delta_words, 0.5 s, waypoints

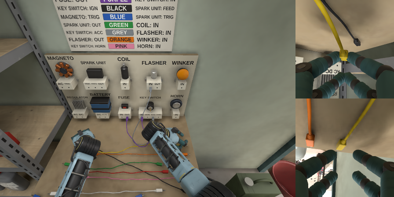R 169 630 402, 69 68 25, -34 1 94, 23, tips 19 -20 131, 19 19 131, -19 20 131, -19 -19 131. L -324 600 402, -50 62 60, -77 0 -64, 6, tips 18 10 130, 19 -12 131, -19 -5 132, -19 5 132. Base. Head 0 41. Camera 1500, 0 66 75, 100 0 0

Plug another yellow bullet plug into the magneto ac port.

R right 15 down 22 near 1 tipaway 2 cw 6 tipright 5 open 1t500500500i500500500m500500500r500500500 L right 0 close 6t500482491i500529483m500529480r500471480 B500500500 E500500
